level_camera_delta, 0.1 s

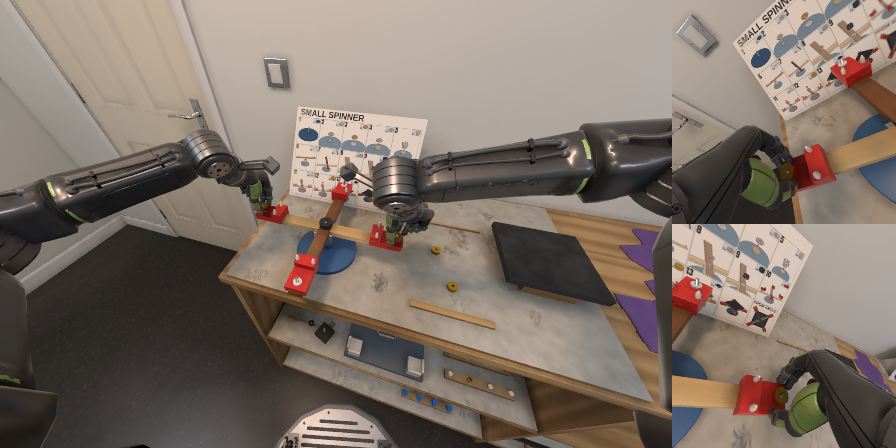R 142 378 361, -1 100 0, 66 0 75, 32, tips 15 23 125, 24 71 125, 6 70 125, -10 40 66, -22 39 60. L -195 379 469, 0 100 0, -10 0 -99, 19, tips 15 -29 124, 24 -63 125, 6 -62 125, -10 -40 66, -21 -39 60. Base. Head 3 44. Camera 511, 0 69 72, 100 0 0

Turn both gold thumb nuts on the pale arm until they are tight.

R500500500500500500501t499500500i500500500m500501500l500500500 L500500500500525500482t501480494i498511497m500506497r500500497l500500497 B500500500
